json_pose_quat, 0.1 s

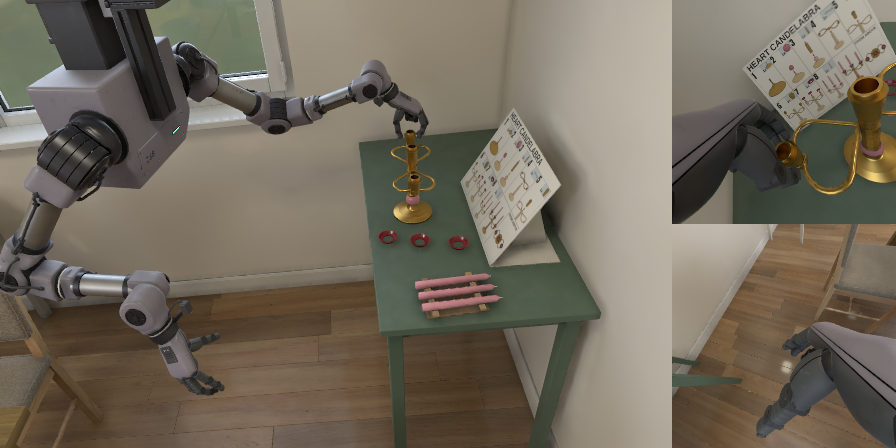R 241 -297 70, 36 55 -76, 26 -84 -48, 96, tips 15 -12 123, 26 105 124, 5 106 125, -16 106 122, -40 102 103. L 582 525 217, 0 -1 -100, -98 -21 0, 42, tips 15 -18 125, 23 -76 125, 5 -74 125, -12 -41 60, -27 -39 54. Base. Camera 784 -922 1033, -25 74 -62, 97 24 -10
{"right": {"position": [0.241, -0.297, 0.070], "rotation": [0.277, -0.934, -0.075, -0.214], "gripper": 0.096, "thumb": [0.015, -0.012, 0.123], "index": [0.026, 0.105, 0.124], "middle": [0.005, 0.106, 0.125], "ring": [-0.016, 0.106, 0.122], "little": [-0.040, 0.102, 0.103]}, "left": {"position": [0.582, 0.525, 0.217], "rotation": [0.002, 0.776, -0.630, 0.002], "gripper": 0.042, "thumb": [0.015, -0.018, 0.125], "index": [0.023, -0.076, 0.125], "middle": [0.005, -0.074, 0.125], "ring": [-0.012, -0.041, 0.060], "little": [-0.027, -0.039, 0.054]}, "base": [0.000, 0.000, 0.000]}

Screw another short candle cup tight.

{"right": {"position": [0.242, -0.297, 0.070], "rotation": [0.277, -0.934, -0.075, -0.215]}, "left": {"position": [0.583, 0.526, 0.217], "rotation": [-0.002, 0.895, -0.447, 0.001], "index": [0.023, -0.075, 0.126], "middle": [0.005, -0.075, 0.125], "ring": [-0.011, -0.040, 0.065], "little": [-0.027, -0.038, 0.058]}}
